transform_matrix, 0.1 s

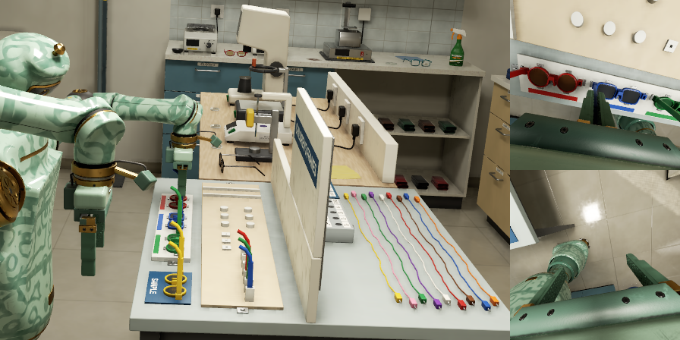R 286 -379 227, 0 0 -100, 0 -100 0, 110. L 412 458 71, 0 0 -100, 0 -100 0, 7. Base. Camera 440 -1661 751, 7 96 -28, 100 -6 6
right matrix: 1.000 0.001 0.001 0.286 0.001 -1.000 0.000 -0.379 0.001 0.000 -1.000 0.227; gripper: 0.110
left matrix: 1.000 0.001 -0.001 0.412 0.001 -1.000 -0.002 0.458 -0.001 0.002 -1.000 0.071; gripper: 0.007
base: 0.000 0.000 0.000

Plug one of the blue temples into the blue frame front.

right matrix: 1.000 0.001 0.001 0.286 0.001 -1.000 0.000 -0.379 0.001 0.000 -1.000 0.228
left matrix: 1.000 0.001 0.001 0.412 0.001 -1.000 -0.001 0.458 0.001 0.001 -1.000 0.073; gripper: 0.000
